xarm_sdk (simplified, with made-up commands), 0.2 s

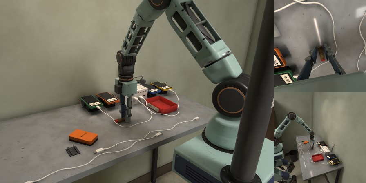R 517 15 822, 0 0 -100, -100 5 0, 27. Base. Camera -240 595 1316, 71 -61 -36, -64 -77 3
arm.set_servo_cartesian([517.2, 15.3, 822.4, -179.8, 0.0, -93.1])
arm.set_gripper_position(167)
base.move(0.0, 0.0, 0.0)

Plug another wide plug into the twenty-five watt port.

arm.set_servo_cartesian([517.0, 15.4, 822.6, -179.9, 0.0, -93.1])
base.move(-6.5, -4.7, 0.0)
